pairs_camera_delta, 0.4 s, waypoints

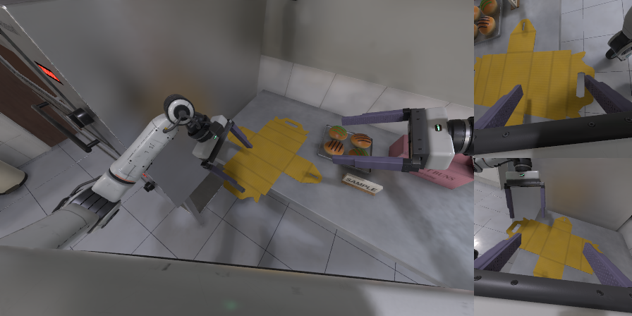R 276 -50 411, -74 -6 67, 46 -77 44, 128. L 13 16 537, 57 50 65, -40 86 -31, 128. Base. Camera 524, 0 -60 -80

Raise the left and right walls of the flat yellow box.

R: position x=-9 y=+44 z=+108 rotation rx=-18.1 ry=+21.2 rz=-4.9 | L: position x=-1 y=-68 z=+72 rotation rx=-9.1 ry=-11.8 rz=+5.5 | base forward=+0 left=+0 turn_left=+0.0
